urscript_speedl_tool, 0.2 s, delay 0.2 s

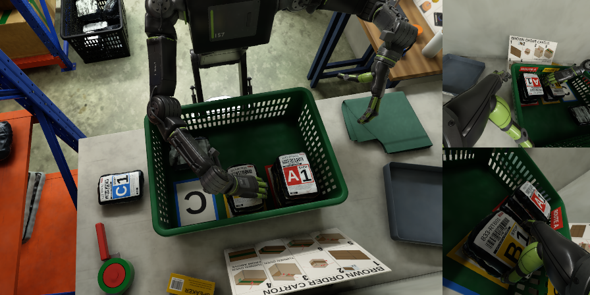R 73 981 269, -1 100 -9, 97 3 22, 96, tips 15 -11 122, 21 116 116, 4 114 120, -13 113 118, -28 110 98. L 388 760 502, -72 69 -10, -30 -17 94, 96, tips 15 33 110, 21 -126 111, 4 -126 112, -12 -127 108, -29 -120 89. Base. Camera 1087, -1 91 41, 100 1 0

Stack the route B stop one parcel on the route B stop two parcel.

speedl(in_tool([-0.002, -0.001, 0.015, 0.00, 0.00, 0.00]), a=5) # right
rq_move(0) # right
set_thumb([0.000, 0.000, 0.000]) # right
set_index([0.000, 0.000, 0.000]) # right
set_middle([0.000, 0.000, 0.000]) # right
set_ring([0.000, 0.000, 0.000]) # right
set_little([0.000, 0.000, 0.000]) # right
speedl(in_tool([0.001, 0.003, 0.000, 0.00, 0.00, 0.00]), a=5) # left
rq_move(0) # left
set_thumb([0.000, 0.000, 0.000]) # left
set_index([0.000, 0.000, 0.000]) # left
set_middle([0.000, 0.000, 0.000]) # left
set_ring([0.000, 0.000, 0.000]) # left
set_little([0.000, 0.000, 0.000]) # left
set_base([0.000, 0.000, 0.00])
